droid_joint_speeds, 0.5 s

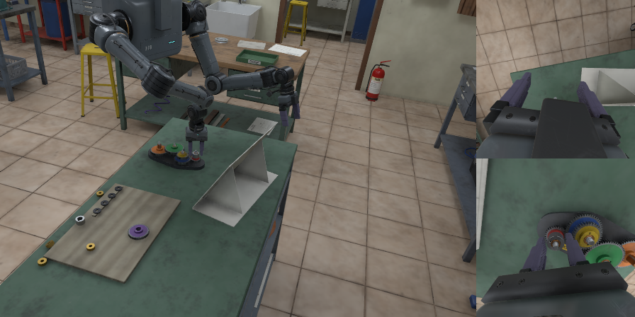R joints 74 9 -118 99 -62 -20 42, 324 -21 69, 0 0 -100, -68 -73 0, 39. L joints 24 0 11 92 -7 -96 -3, 609 310 226, 34 0 -94, 0 -100 0, 94. Torso joints 610. Base. Camera 1355 -1163 1031, -48 69 -54, 79 61 8

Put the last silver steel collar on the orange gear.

[0.06, 0.04, 0.05, 0.11, -0.07, 0.02, 0.06, 0.54, 0.00, 0.00, 0.00, 0.00, 0.00, 0.00, 0.00, 0.00, 0.000, 0.000, 0.000, 0.000]
